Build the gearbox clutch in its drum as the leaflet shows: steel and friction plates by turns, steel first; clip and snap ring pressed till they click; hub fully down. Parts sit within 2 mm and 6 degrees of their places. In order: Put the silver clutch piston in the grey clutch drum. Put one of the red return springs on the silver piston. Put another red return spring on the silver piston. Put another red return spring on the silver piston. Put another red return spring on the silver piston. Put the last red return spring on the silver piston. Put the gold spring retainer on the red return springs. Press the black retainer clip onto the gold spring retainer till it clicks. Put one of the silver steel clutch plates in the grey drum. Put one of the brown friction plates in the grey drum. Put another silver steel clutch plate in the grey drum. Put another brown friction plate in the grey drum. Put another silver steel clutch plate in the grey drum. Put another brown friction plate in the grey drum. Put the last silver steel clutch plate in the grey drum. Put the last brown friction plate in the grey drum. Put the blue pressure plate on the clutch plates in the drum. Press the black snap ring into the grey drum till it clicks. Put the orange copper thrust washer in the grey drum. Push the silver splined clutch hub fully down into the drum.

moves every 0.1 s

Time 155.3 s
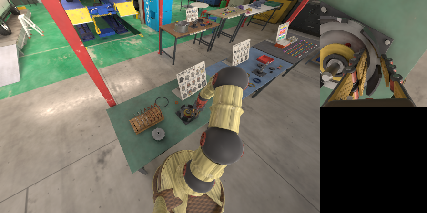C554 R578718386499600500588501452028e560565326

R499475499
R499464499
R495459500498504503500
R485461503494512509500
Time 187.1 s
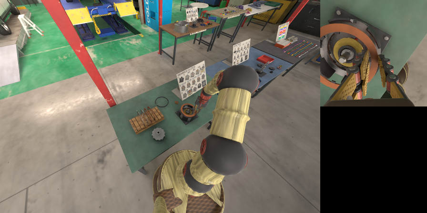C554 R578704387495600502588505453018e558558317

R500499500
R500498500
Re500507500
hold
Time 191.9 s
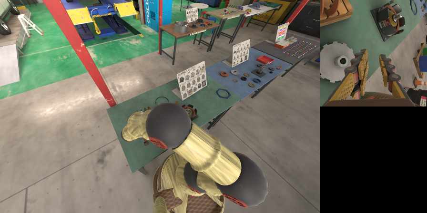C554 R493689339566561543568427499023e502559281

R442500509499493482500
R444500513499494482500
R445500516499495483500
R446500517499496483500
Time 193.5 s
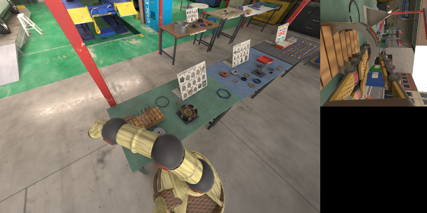C554 R440690362583517553515402509023e453604296

hold
hold
R510501504503500496515
R518505508506500492500
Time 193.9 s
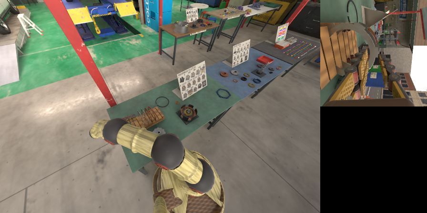C554 R442690364584513553511401507023e453606297

R522506511507501490500
R522504511507501490500
R519501509
R515499506
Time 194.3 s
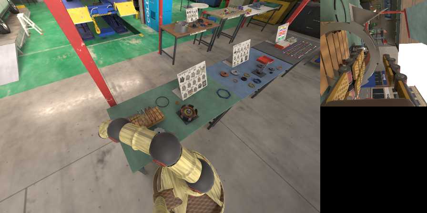C554 R451692368585500553500400499038e454613301

R508497503
hold
hold
hold
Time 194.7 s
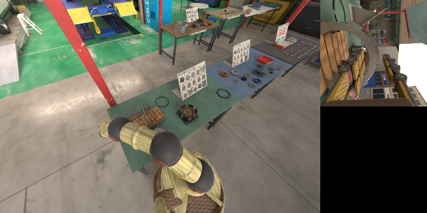C554 R451692369585500553500400499038e454612302

hold
hold
R503497499
R504497499
hold
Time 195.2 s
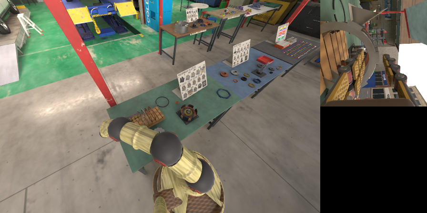C554 R452692369585500553500400499038e454612302

hold
hold
R500499500500500499462
R499499500
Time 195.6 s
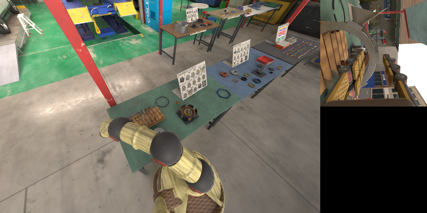C554 R452692369585499553500400499038e454612302

R500499500
hold
hold
hold
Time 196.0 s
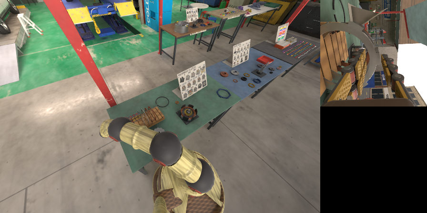C554 R451692369585499553499400499027e454613302

hold
hold
hold
hold
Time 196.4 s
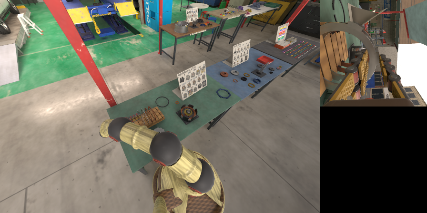C554 R451692369585499553499400499023e454613302

R501489499
R501479499
R501468499
R502462499500501501500
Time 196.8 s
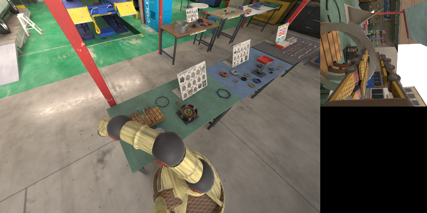C554 R452684369585500553500400500023e456607301

R504450499501501506500
R509441499501501510500
R519438499501501514500
R530443498500502515500
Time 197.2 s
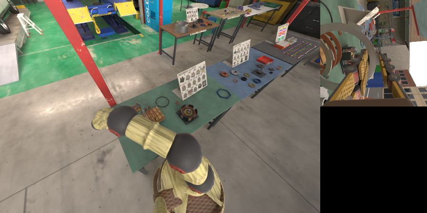C554 R457660369584513553516401499022e466584297

R543454498500502516500
R553466497500503517500
R559479497501504517500
R562488497500505518500
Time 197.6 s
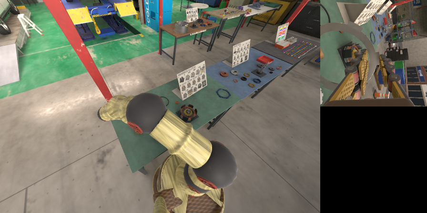C554 R478648368580533550539408497022e489561291

R564496497499505519500e555466486
R564498499499506520500e556469483
R564500500499507521500e555474481
R564500502499507521500
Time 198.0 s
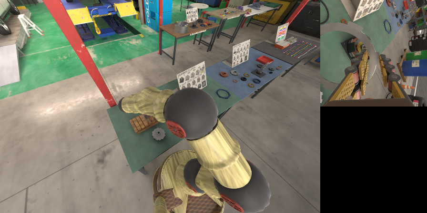C554 R505650368571556543564423494022e513549282

R563499505499508520500
R563499507498508520500
R562499510498509520500
R562499512498509520500
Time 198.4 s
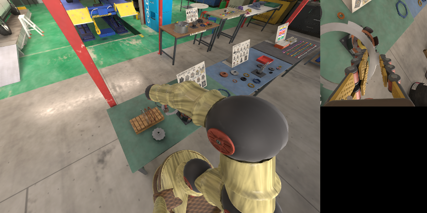C554 R530650372556576534583445487022e531542271

R562499514497510519500
R562499517496510518500
R561503519496511517500
R559510519496511516500
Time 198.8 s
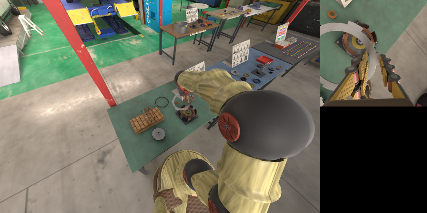C554 R555652379537590521592468476022e537540272

R555522518496511515500
R549534515496510514500
R539546511495510514500
R529553508495510513500
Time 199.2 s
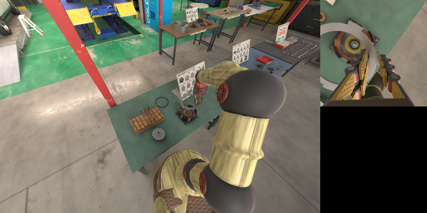C554 R573668385519598510592486464022e543543289

R520559505495509512500
R513561503495508511500
R508560500496508509500
R504555499497507507500
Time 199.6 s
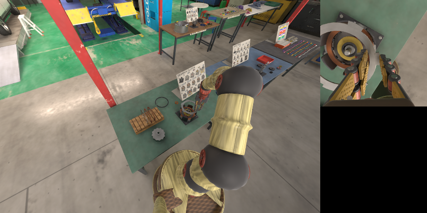C554 R579694386505600501589496454022e552554308

R501544499499504505500
R499532498500501502500
R498516498
R498505498
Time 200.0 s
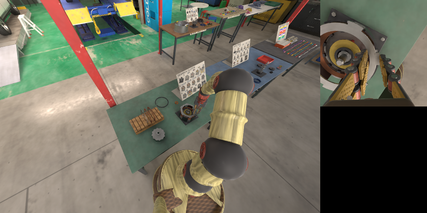C554 R579705386502600500588498452022e555561316

hold
hold
hold
R500498499500500501500
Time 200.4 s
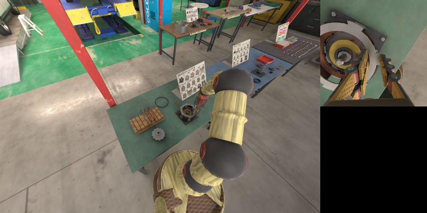C554 R579706386502600500588498452022e556561317

R499501499
R499506498
R499513498501500501500
R499518498
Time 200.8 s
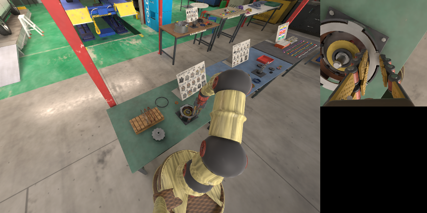C554 R579710386501600500588499452022e557563319

R499518499
R499514499
R499508499
hold
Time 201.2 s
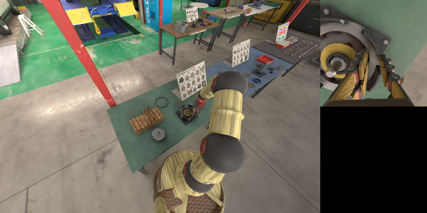C554 R579716386501600500588499452022e558567321

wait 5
R498498499
hold
R498499498
hold
hold
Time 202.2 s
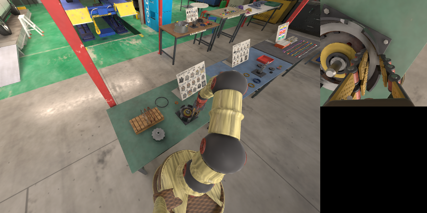C554 R578716386501600500588499452022e557567322

R498499498499500500515
R498499498499500500508
hold
hold
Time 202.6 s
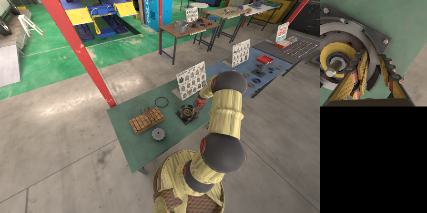C554 R578717386501600499588499453029e557567322

hold
hold
hold
hold
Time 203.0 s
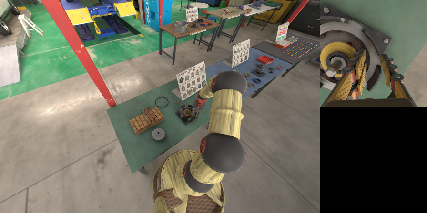C554 R578717386501600499588499453031e557567322

R499496499
R499490499
R500482499
R500473499
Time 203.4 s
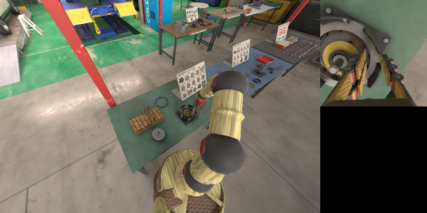C554 R578713386501600499588499453031e557565320

R496466500499503502500
R486460501496512506500
R475462502491521510500
R466473506488524512500
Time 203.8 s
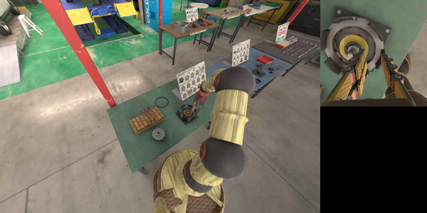C554 R573698387493600494579502439031e555559317

R460486507487525513500
R459494506486525512500
R461496505485525511500
R462498504483524510500
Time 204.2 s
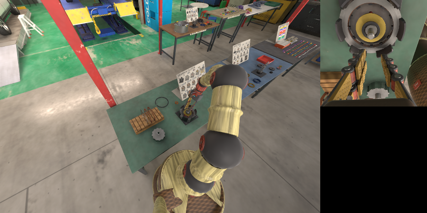C554 R557694390472594481552498415031e555562324

R463499504482523509500
R464499505481523508500
R464499505480522508500
R465499504479521507500
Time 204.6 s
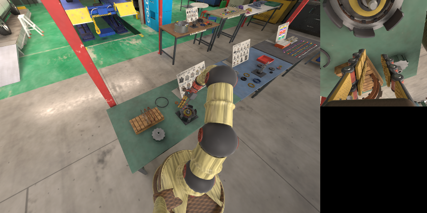C554 R542694392454583469524478406031e555570334

R465499504478521506500
R465499504477520506500
R465499504476518506500
R465499504475517505500
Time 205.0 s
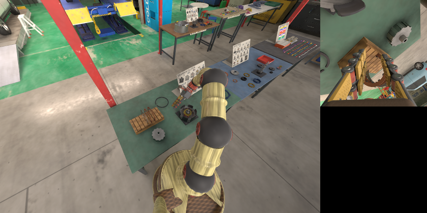C554 R527694395438566459501448415031e555580344

R464499504474516504500
R463499504473515503500
R461499504472513503500
R459499503472512502500
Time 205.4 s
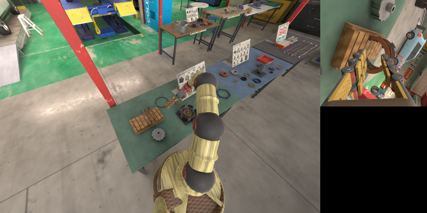C554 R512694397426546451489419442031e552592353

R459499501472511502500
R458499497473509502500
R461499494476507502500
R467499490481505501500
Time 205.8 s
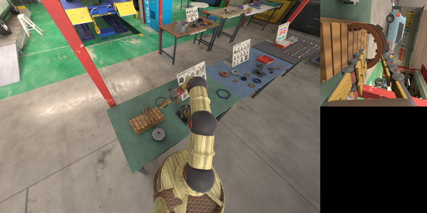C554 R495694397419524447486404478031e546603358

R477498489487503501500
R488498492493502500500
hold
hold
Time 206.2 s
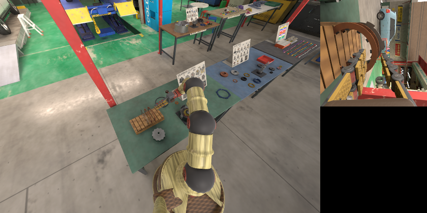C554 R490693394417517447485402491031e544604359

hold
hold
R492502494497500505504
R485505489495501509500
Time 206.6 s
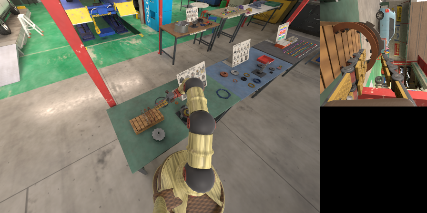C554 R488694394417515447488401492031e543606360

R482507485494501511500
R482504486494501510500
R485502488496500506504
R488499491
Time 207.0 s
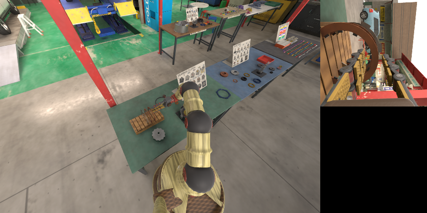C554 R481696388415499447501400500035e540613361

R494498494500500501497
R498498497
hold
hold
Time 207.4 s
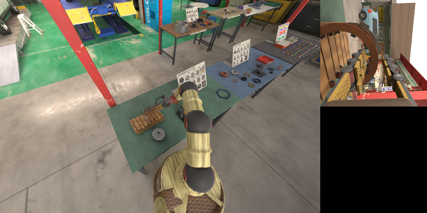C554 R480696388415498447502400500032e539613361

hold
hold
R500499498500501499468
hold
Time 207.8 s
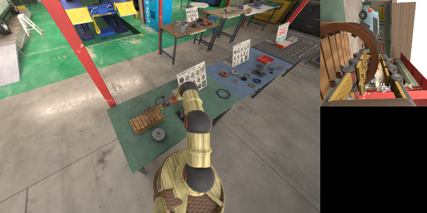C554 R480696387415499447501400500025e539613361

hold
hold
hold
R500490499
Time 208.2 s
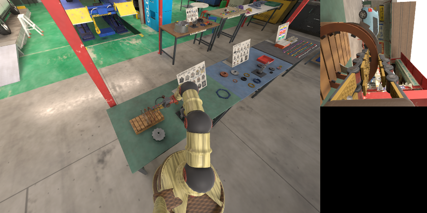C554 R480696387415499447501400500017e539613361

R500480499
R500469499
R504465498502499500500
R521471498512499499500
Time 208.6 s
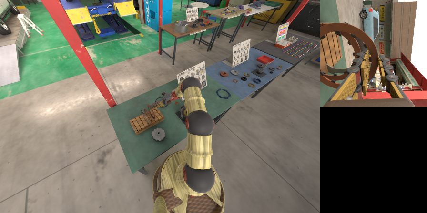C554 R481684387415501447500400497017e539603358

R538482498523499498500
R546492498528497498500
R546498498530495498500
R542503499530493497500
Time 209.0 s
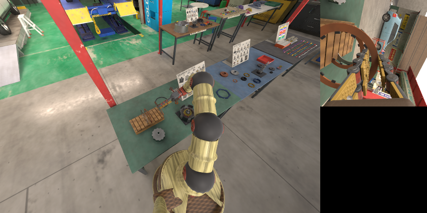C554 R499682387417525450498409458017e548589351

R538504499530492497500
R536505498529491496500
R535505498529490496500
R535504499528488496500
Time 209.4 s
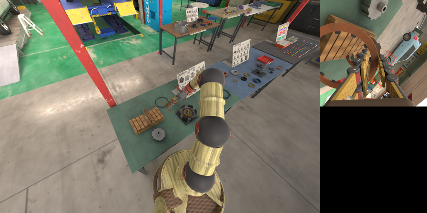C554 R515685387425549456502435424017e553579343

R534504499528486495500
R534504499527485494500
R533504499526484494500
R533504499525483493500
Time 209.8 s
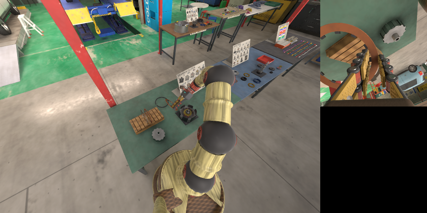C554 R529687387438570464517467407017e555570335

R534504498524482492500
R534504499524481492500
R534504499523480492500
R535504499521479491500
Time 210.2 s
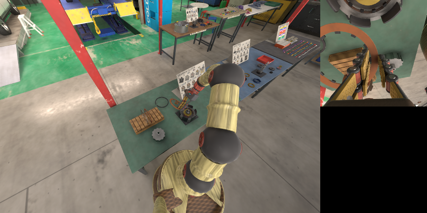C554 R544689387455586476540495408017e555563327

R536504499520479489500
R537505499519478488500
R538505499518477488500
R540508499516477488500
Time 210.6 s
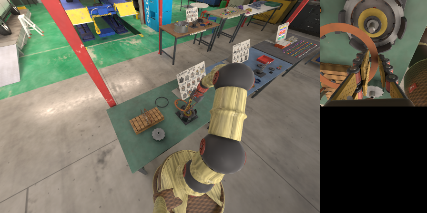C554 R560692387475596489567509426017e555557318

R542511500515477487500
R542516500513478486500
R538520499511480487500
R525524499507487492500
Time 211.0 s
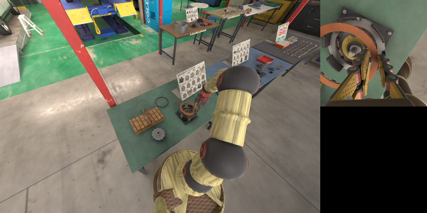C554 R577700387494600502587506451017e556557315

R511524499
R502516499
hold
R499498498
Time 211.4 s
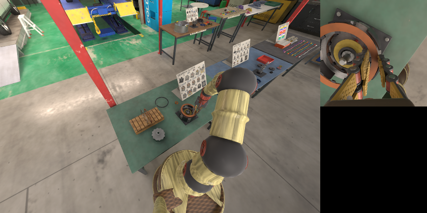C554 R578706387495600502588505452017e558560317

hold
hold
hold
R499504499498500497500
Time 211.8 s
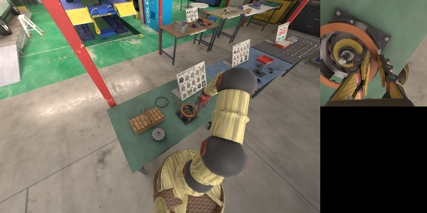C554 R578706387496600502588505452017e558560317

R498509499497500495500
R498515499498500496500
R499517499
R500515498
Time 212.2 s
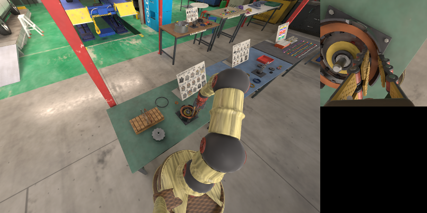C554 R578713386500600499588499452017e557564321

R500510498
R499504499
hold
R499498499
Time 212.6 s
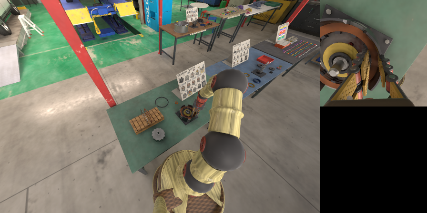C554 R578716387500600499588499452017e558566323

hold
R500498498500500499514
R500498498500500499509
R499498499
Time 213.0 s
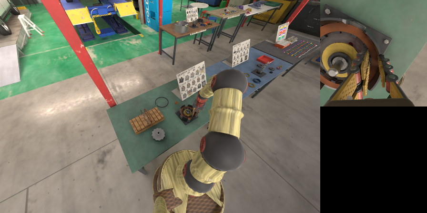C554 R578716386501600499588499452017e557566323

hold
hold
hold
R499497498
